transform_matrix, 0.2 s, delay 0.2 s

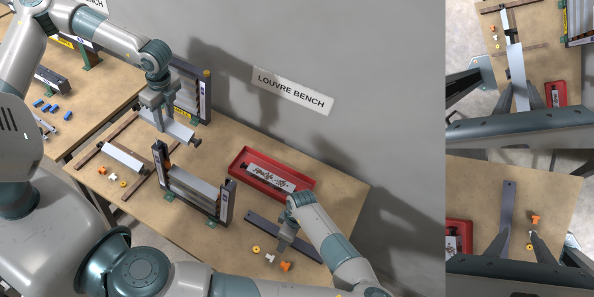R 503 -412 847, 0 -1 -100, -100 0 0, 62. L 518 76 1118, 0 0 -100, 100 -4 0, 35. Base. Camera 0 -437 1902, 54 31 -79, 53 -84 3
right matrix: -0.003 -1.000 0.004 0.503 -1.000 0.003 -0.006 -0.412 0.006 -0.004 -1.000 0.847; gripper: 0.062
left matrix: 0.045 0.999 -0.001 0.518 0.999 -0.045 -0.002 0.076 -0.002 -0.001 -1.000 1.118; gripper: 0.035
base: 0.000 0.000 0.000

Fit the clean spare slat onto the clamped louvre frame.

right matrix: -0.004 -1.000 -0.001 0.456 -1.000 0.004 -0.006 -0.431 0.006 0.001 -1.000 0.833
left matrix: 0.009 1.000 0.000 0.490 1.000 -0.009 -0.006 -0.031 -0.006 0.000 -1.000 1.108; gripper: 0.000
